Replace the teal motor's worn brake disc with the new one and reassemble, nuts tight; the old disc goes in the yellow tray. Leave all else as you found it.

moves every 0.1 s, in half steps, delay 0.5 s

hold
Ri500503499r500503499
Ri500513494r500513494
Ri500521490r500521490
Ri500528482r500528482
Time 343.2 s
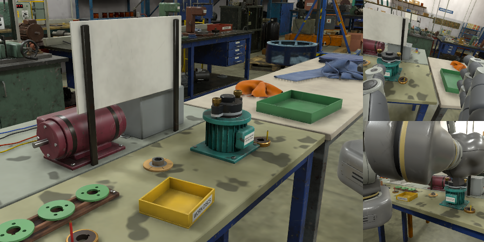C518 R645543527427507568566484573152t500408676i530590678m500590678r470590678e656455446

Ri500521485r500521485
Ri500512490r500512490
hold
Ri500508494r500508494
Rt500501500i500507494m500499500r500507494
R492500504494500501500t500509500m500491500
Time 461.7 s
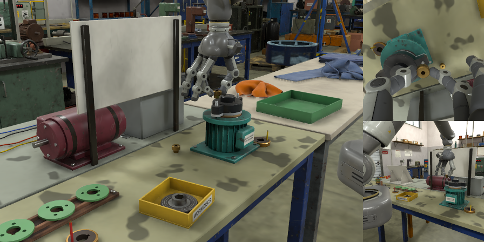C518 R529569535500600500412500453022t500475675i530594676m500521678r470595676e607471482

R500510500
R500510500
R501510498
R501510498
R500510500
R500510500
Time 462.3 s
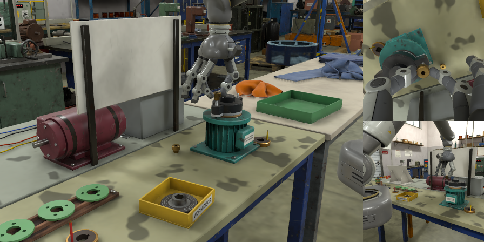C518 R529571535500600500412500453022t500475675i530594676m500521678r470595676e607472483

R500510500
R500500500t500513496m500481493
hold
hold
hold
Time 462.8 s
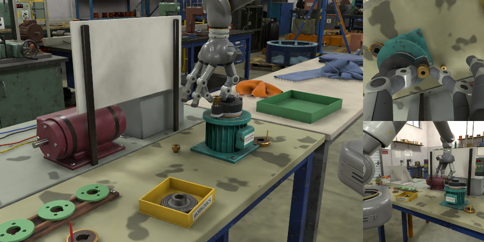C518 R529574535500600500412500453022t500475675i530594676m500520677r470595676e607472484

hold
hold
R500500500500542500500
R502500501500586500500
R500502500500600500500
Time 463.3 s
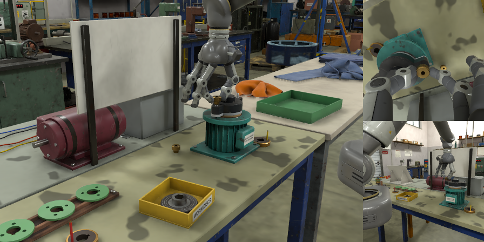C518 R529574535500600500412500453022t500475675i530594676m500520677r470595676e607472484

R500502500500598500500
R500502500500598500500
R500502500499592502500t500512496m500482493
R500502500499558502500
hold
hold
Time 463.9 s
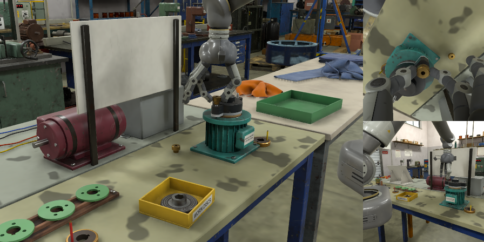C518 R529574535500600500402500522022t500475675i530594676m500521677r470595676e604471480

hold
R493498502t500506498m500491497
R484496505t500499500m500499500
R470498500t500499500m500502500
R456498495t500500499m500505500
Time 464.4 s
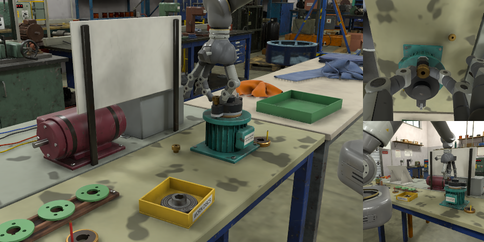C518 R529574535499600500422500562022t500475675i530594676m500521677r470595676e602470478

R452500497t500502499m500506501
R458502506m500505500
R474500521t500504498
R487500530
R501500538
R515502544t500502499
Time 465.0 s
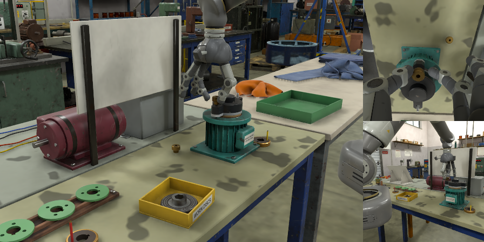C518 R523573534500600500422500562033t500466677i530594676m500522677r470595676e597473479

R531502541
R540502530t500496501
R539502512t500493502
R535502496t500491503
R527502480t500491503
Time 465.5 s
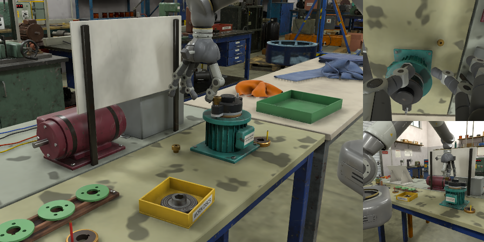C518 R517573541500600500422500562028t500475673i530594676m500526677r470595676e594478484

R518502469t500490503
R503500460498500499500
R485500456t500494502
R470502460
R463502472t500503500
